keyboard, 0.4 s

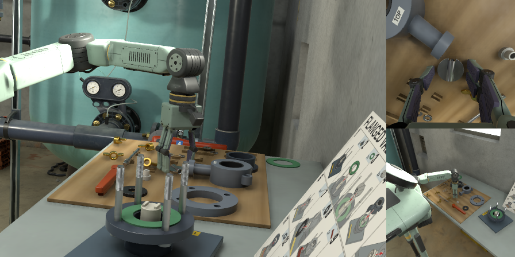R -10 345 1233, 0 100 0, -86 -1 -51, 61. Base. Camera 376, 2 20 98, 100 -8 0

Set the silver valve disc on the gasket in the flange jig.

> x14
